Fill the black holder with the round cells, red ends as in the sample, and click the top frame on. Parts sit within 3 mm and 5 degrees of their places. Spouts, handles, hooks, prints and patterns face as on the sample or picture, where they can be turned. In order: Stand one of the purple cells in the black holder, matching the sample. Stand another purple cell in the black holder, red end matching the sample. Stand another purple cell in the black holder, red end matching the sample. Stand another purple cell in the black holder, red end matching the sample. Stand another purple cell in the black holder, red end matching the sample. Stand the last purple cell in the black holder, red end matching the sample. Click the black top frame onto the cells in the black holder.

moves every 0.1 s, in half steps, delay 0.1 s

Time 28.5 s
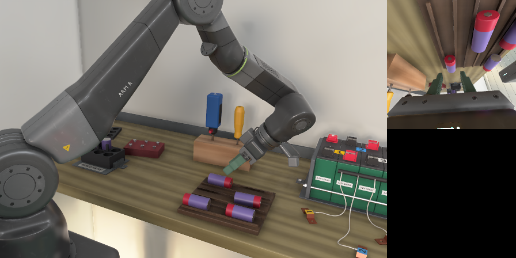C519 R526600459440575527459500409043e496493419

hold
R500510500
R500524498500498498500
R498538498
R498542500
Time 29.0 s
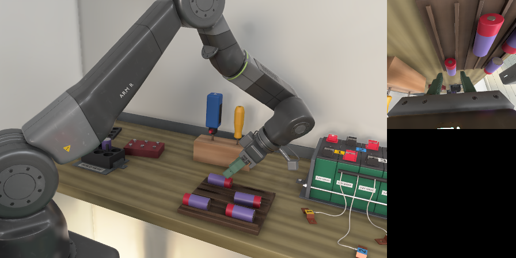C519 R526604459440576527459500409043e497495420

R498534500
R498520500
R496508498
hold
R498498500
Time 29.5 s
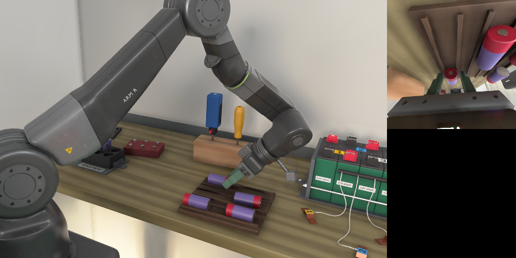C519 R526611459440576527460500409043e500499422

R498498500500500500460
R498500500500500500460
R498498500500500500460
R498498500
R498498498500500500471
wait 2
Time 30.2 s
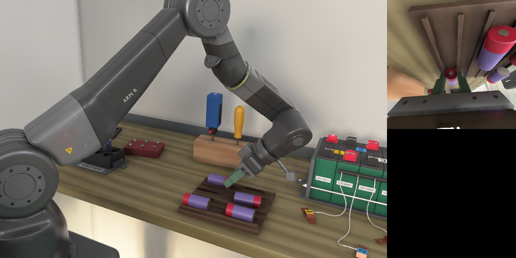C519 R526611459440576526460500409028e500499422

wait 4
R496482502
R490466503500498496500
R473450508503494486500
R457442513506488476500
R447442518508484471500
